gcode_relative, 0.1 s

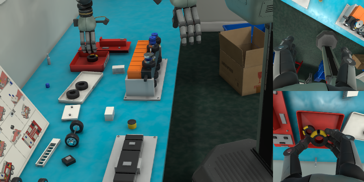R 664 -309 86, 1 0 -100, 23 97 0, 47, tips 0 -31 145, 23 25 146, 0 34 147, -23 25 146. L 420 242 318, 0 0 -100, 0 -100 0, 126, tips 0 76 145, 23 -74 147, 0 -74 147, -23 -74 147. Base. Camera 826 1428 808, -17 -86 -49, -97 24 -7

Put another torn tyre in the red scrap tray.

T1 G91 G1 X11.5 Y-2.1 Z-4.6 A0.0 B0.0 C0.0 S32.3
